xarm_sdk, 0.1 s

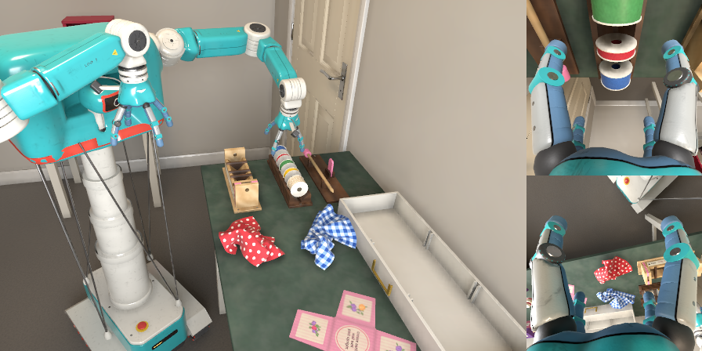R 355 -3 334, 0 0 -100, 0 100 0, 126, tips 0 -73 123, 72 0 123, 0 72 123, -72 0 123. L 342 520 122, -23 14 -96, 21 -96 -19, 126, tips 0 73 123, 73 0 123, 0 -73 123, -73 0 123. Base. Camera 1126 -378 739, -59 60 -54, 70 71 2
right.set_servo_cartesian([354.7, -3.1, 334.3, 180.0, -0.1, 180.0])
right.set_gripper_position(850)
right.move_thumb(0.0, -72.6, 123.2)
right.move_index(72.4, 0.0, 123.3)
right.move_middle(0.0, 72.4, 123.3)
right.move_ring(-72.4, 0.0, 123.3)
left.set_servo_cartesian([341.5, 520.4, 122.0, -169.0, 10.9, 14.6])
left.set_gripper_position(850)
left.move_thumb(0.0, 72.7, 123.1)
left.move_index(72.8, 0.0, 123.1)
left.move_middle(0.0, -72.8, 123.1)
left.move_ring(-72.8, 0.0, 123.1)
base.move(0.0, 0.0, 0.0)

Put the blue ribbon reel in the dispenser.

right.set_servo_cartesian([354.7, -3.2, 334.2, 180.0, -0.1, 180.0])
left.set_servo_cartesian([342.3, 519.9, 118.2, -168.9, 10.8, 14.6])
base.move(-0.2, 0.0, 0.0)
